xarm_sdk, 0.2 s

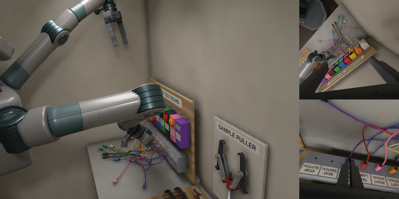R 676 -225 955, 60 -16 -78, 26 97 0, 5. L 698 88 1485, 13 -19 -97, 82 57 0, 128. Base. Camera -50 -1100 1572, 59 76 -28, 78 -62 -6
right.set_servo_cartesian([675.9, -225.5, 955.0, 180.0, 38.3, 164.9])
right.set_gripper_position(30)
left.set_servo_cartesian([697.9, 87.7, 1485.4, -180.0, 13.3, 125.0])
left.set_gripper_position(850)
base.move(0.0, 0.0, 0.0)

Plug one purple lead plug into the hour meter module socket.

right.set_servo_cartesian([674.4, -225.4, 955.8, 180.3, 37.8, 165.1])
right.set_gripper_position(101)
left.set_servo_cartesian([697.6, 87.7, 1485.5, -180.0, 13.3, 125.0])
base.move(0.1, 0.0, 0.0)
